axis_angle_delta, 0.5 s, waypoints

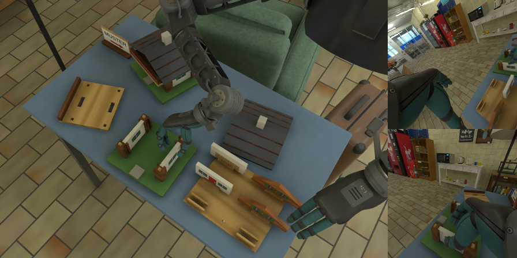R 569 -278 113, 49 9 -87, 20 -98 1, 35, tips 14 22 124, 21 72 125, 4 71 125, -12 71 122. L 577 103 307, 3 -8 -100, -90 44 -6, 96, tips 15 12 123, 21 -106 124, 4 -106 125, -13 -107 122. Base. Camera 878 12 960, -41 -28 -87, -58 82 1

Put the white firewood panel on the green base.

right position: -3.1 4.1 2.0; rotation: 0.01 0.01 1.00 22.5; gripper: 3.5; thumb: 0.0 0.0 0.0; index: 0.0 0.0 0.0; middle: 0.0 0.0 0.0; ring: 0.0 0.0 0.0
left position: 0.0 0.0 0.0
base: -0.1 0.0 0.0
